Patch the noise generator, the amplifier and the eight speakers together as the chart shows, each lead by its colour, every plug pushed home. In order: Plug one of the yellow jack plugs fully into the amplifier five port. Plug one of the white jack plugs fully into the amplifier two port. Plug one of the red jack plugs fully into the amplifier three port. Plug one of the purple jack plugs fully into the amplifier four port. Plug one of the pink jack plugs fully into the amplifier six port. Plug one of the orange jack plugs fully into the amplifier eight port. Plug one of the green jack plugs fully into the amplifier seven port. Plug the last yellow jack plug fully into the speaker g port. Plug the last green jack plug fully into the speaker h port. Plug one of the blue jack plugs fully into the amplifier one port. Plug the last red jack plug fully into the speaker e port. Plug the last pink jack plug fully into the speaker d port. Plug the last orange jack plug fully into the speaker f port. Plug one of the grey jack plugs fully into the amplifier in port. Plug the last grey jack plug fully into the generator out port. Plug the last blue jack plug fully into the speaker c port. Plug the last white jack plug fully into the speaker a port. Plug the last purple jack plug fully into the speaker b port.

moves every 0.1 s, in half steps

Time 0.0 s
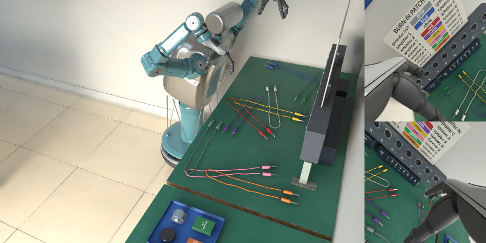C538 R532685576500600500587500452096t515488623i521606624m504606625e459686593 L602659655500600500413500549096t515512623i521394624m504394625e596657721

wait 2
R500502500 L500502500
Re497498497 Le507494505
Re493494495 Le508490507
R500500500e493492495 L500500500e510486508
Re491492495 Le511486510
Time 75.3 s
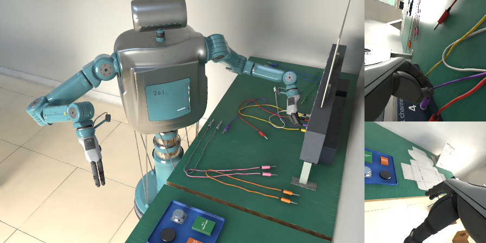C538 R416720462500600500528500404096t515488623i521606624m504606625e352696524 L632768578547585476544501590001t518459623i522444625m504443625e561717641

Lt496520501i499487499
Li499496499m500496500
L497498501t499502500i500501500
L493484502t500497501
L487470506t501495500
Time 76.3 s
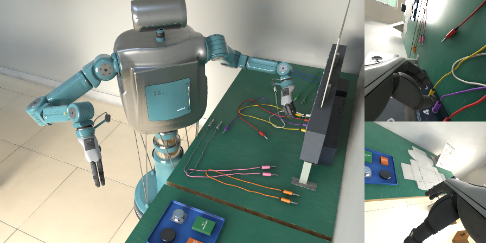C538 R416720462500600500528500404096t515488623i521606624m504606625e352696524 L623755582548585476544500590025t515473624i521434625m504433625e553713649

L467472515
L484486509
L495496502
hold
L500500500
hold
B500500502
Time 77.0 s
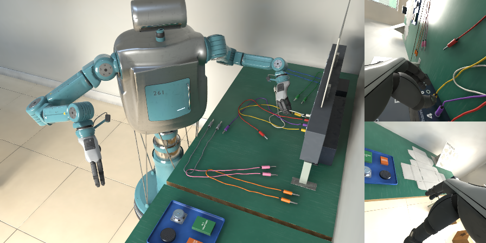C538 R416720462500600500528500404096t515488623i521606624m504606625e352696524 L619751584547585476544501590025t515473624i521434625m504433625e549711652

B500500507
B500500513
B500500521
B500500528
B500500535
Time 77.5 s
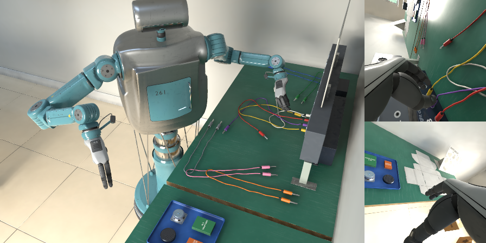C538 R424720459500600500534500406096t515488623i521606624m504606625e356696517 L619751593549585479539501592025t515473624i521434625m504433625e545711657

B500500542
B500500548
B500500553
B500500559
B500500564
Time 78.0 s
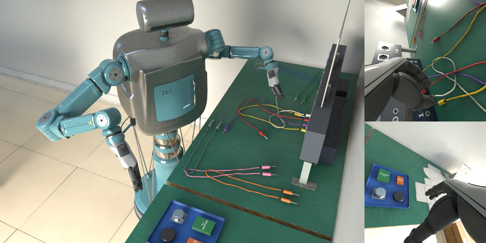C538 R450720454500600500551500414096t515488623i521606624m504606625e372696498 L616751622552585488521501598025t515473624i521434625m504433625e531711670

B500500568
B500500572
B500500576
B500500579
B500500581
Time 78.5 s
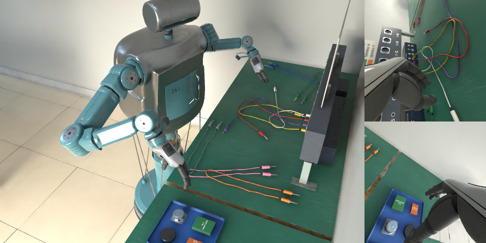C538 R489720454500600500573500432096t515488623i521606624m504606625e402696475 L602751662553585503493501600025t515473624i521434625m504433625e507711685

B500500582
B500500583
B500500583
B500500583
B500500583
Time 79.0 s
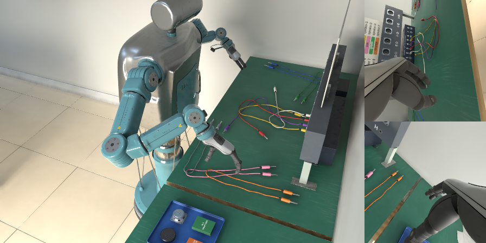C538 R530720468500600500591500458096t515488623i521606624m504606625e442696461 L573751700549585519462501593025t515473624i521434625m504433625e476711693

B500500581
B500500578
B500500575
B500500572
B500500569
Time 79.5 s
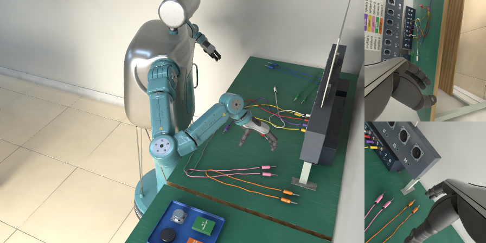C538 R564720492500600500599500486096t515488623i521606624m504606625e481696459 L537751727542585533437501578025t515473624i521434625m504433625e446711691

B500500564
B500500559
B500499553
B500499547
B500500541
